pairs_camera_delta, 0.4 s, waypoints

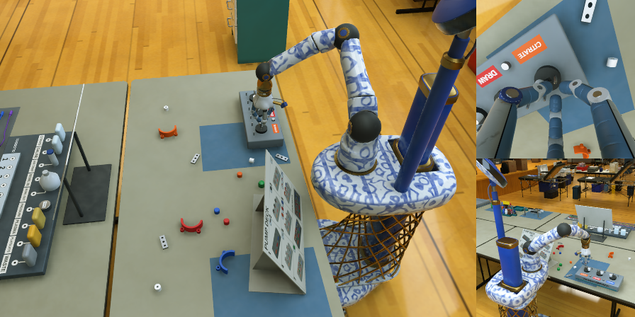R 107 -165 1858, 1 69 73, -81 43 -40, 12, tips 0 -14 146, 12 7 147, -12 7 147. Base. Camera 2166, -1 -69 -73

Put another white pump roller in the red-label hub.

position x=-14 y=+55 z=-21 rotation rx=-0.3 ry=-14.6 rz=-15.5 grip=+25 thumb thumb_x=+0 thumb_y=-14 thumb_z=+0 index index_x=+11 index_y=+7 index_z=+0 middle middle_x=-11 middle_y=+7 middle_z=+0 | base forward=+0 left=+0 turn_left=+0.0
